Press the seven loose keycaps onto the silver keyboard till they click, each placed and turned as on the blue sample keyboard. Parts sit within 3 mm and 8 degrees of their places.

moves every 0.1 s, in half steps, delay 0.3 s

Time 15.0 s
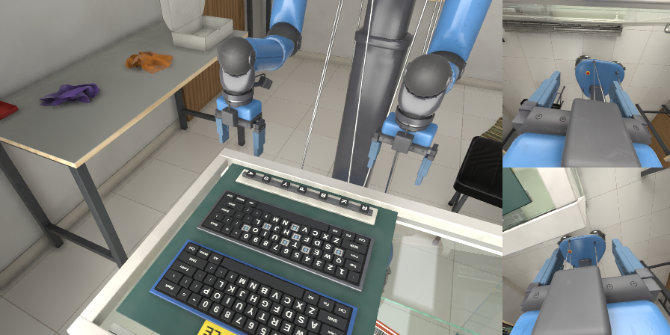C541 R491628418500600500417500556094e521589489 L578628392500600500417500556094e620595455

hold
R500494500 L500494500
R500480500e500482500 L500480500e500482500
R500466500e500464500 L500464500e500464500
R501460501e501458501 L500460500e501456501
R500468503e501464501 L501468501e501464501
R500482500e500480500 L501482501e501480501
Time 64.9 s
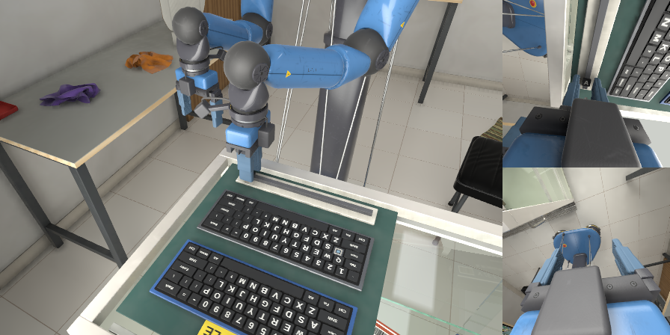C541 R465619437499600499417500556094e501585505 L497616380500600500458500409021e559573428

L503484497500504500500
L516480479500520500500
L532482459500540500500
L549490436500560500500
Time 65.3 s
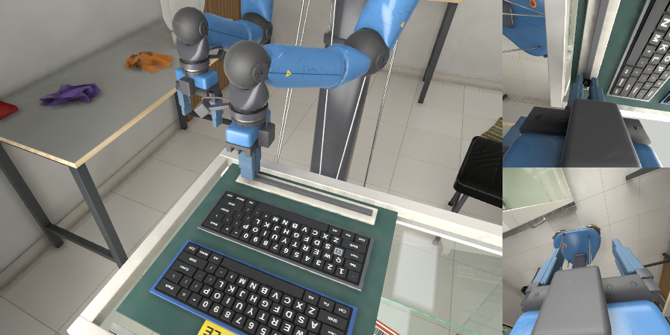C541 R465619437499600499417500556094e501585505 L497616380500600500458500409015e559573428

L561496420500576500500
L564500413500582500500
L564500413500584500500
L566498414500584500500
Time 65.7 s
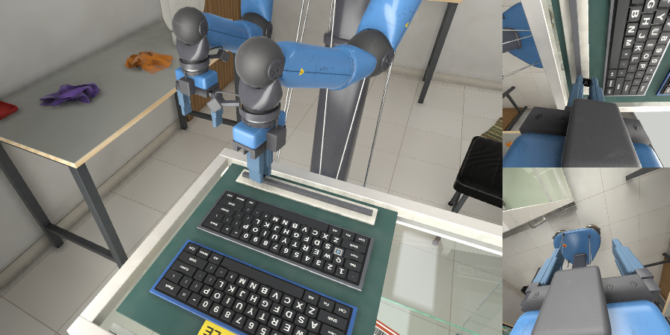C541 R465619437499600499417500556094e501585505 L504612371500600500434500425015e561573424

L565498416499582499500
L562500419499580499500
L558506423499576499500
L547512438499560499500
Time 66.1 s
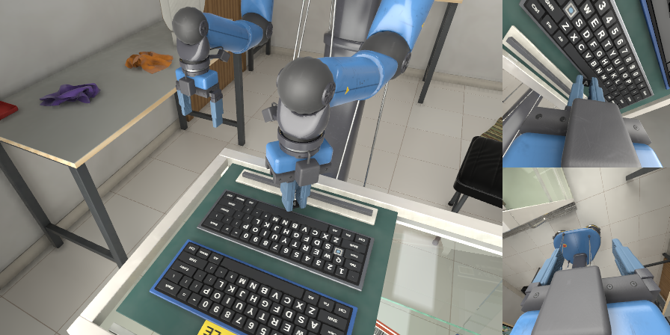C541 R465619437499600499417500556094e501585505 L519612352499600500402500479015e566570415

L533516457500542500500
L519510479500522500500
L504502496
L499500501
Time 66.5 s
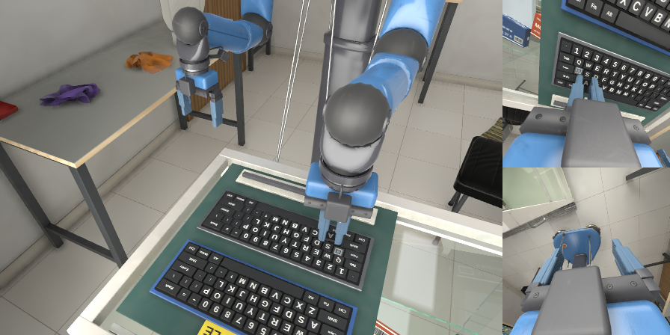C541 R465619437499600499417500556094e501585505 L532614336500600500406500533015e569566406

hold
hold
L500506503
L500512503
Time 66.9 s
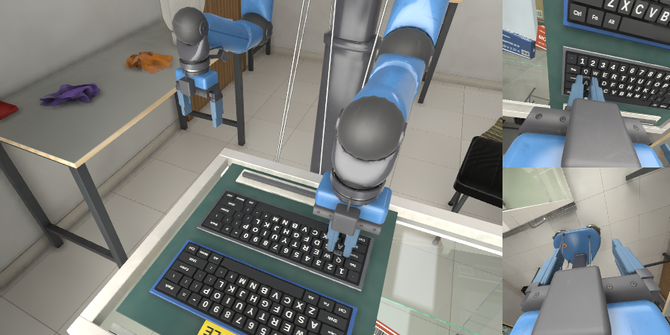C541 R465619437499600499417500556094e501585505 L534615333500600500409500542015e570565404

L501512501
L500506500500502500506
hold
hold
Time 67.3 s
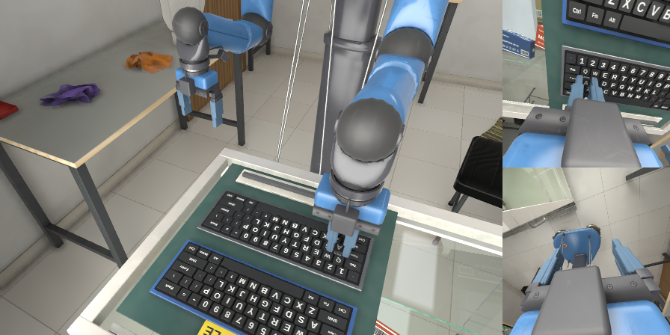C541 R465619437499600499417500556094e501585505 L534617334500600500409500542015e570565405

hold
hold
L500494500
L500490500500498500486
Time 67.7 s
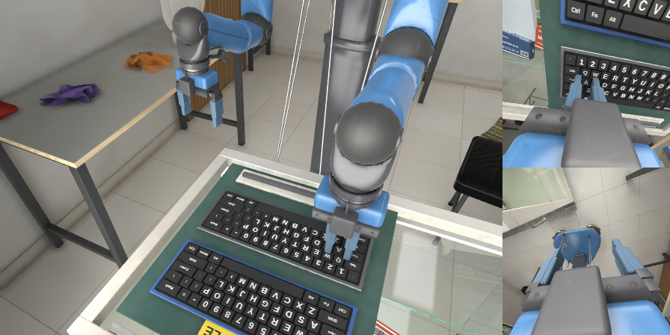C541 R465619437499600499417500556094e501585505 L534617334500600500410500543021e570565405

hold
hold
L501498501
hold
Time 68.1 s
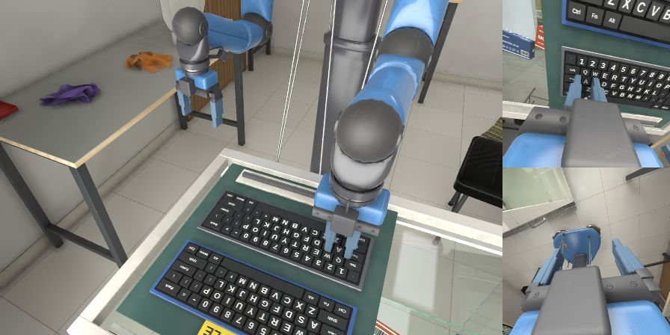C541 R465619437499600499417500556094e501585505 L534616334500600500409500542021e570565404

hold
L500502500
L500506500
L500510500
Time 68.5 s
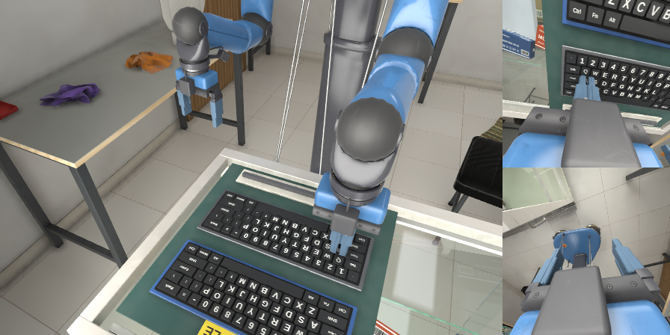C541 R465619437499600499417500556094e501585505 L534616334500600500409500542004e570565405

L500514503
L500516503
hold
hold
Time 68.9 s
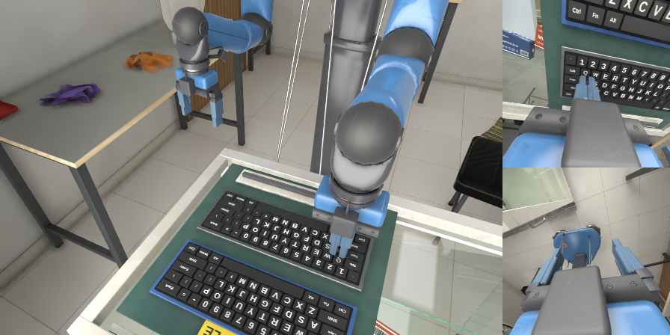C541 R465619437499600499417500556094e501585505 L534617334500600500409500542004e570565404

hold
L500498503500502500522
L504480501500502500539
L518458492500500500500
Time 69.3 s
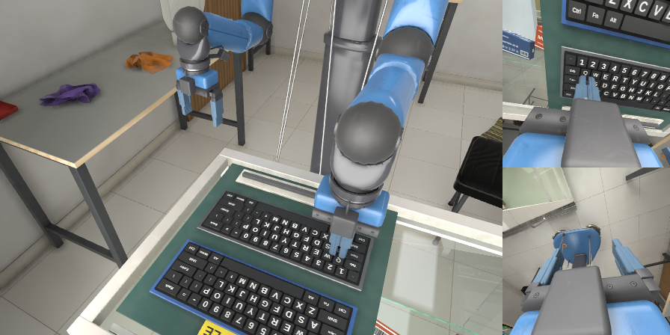C541 R465619438499600499417500556094e501585505 L534617334500600500409500542004e570565404

L536442487500498500540
L557432481500500500540
L572428476500500500540
L575442476497500500539
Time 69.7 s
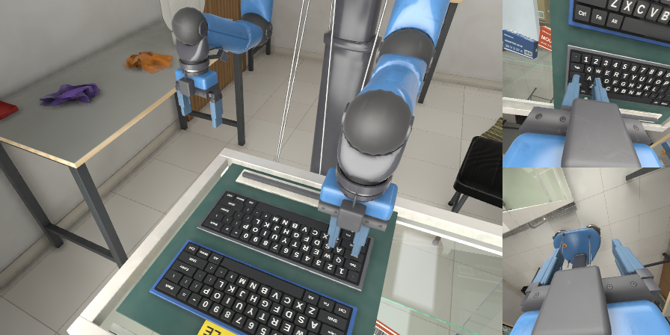C541 R465619437499600499417500556094e501585505 L536612333500600500409500542034e571565404

L568462478496500502500
L553480483496500502500
L538492488
L518498495
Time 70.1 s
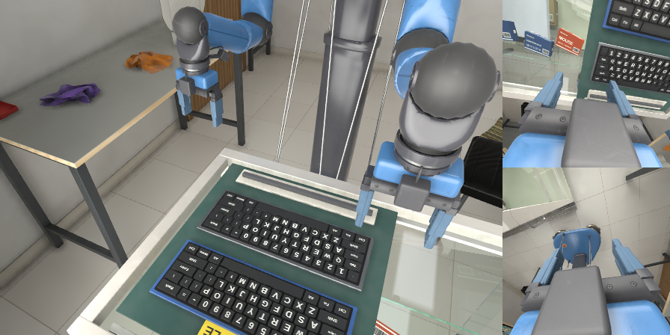C541 R465619437499600499417500556094e501585505 L552598328499600498409500542091e576565401

L506498500
hold
L500500500
hold
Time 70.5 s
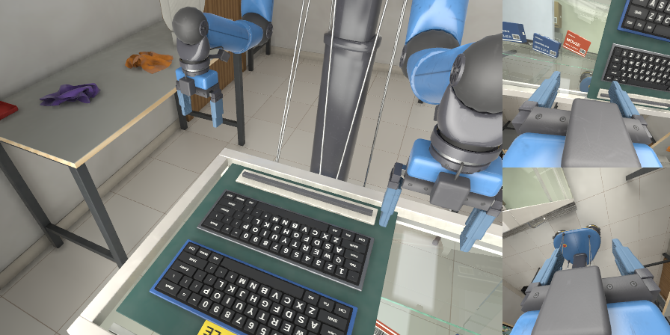C541 R465619437499600499417500556094e501585505 L559596326499600497409500542094e580565400

hold
hold
hold
hold
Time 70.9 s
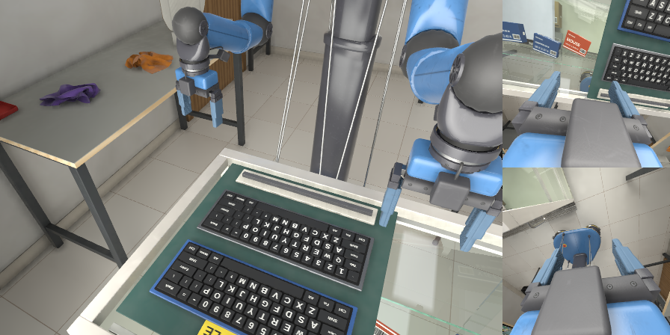C541 R465619437499600499417500556094e501585505 L559596326499600497409500542094e580565400

hold
hold
hold
hold
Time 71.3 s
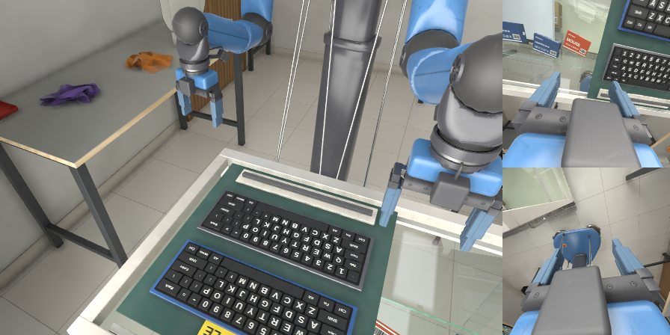C541 R465619437499600499417500556094e501585505 L559596326499600497409500542094e580565400

done
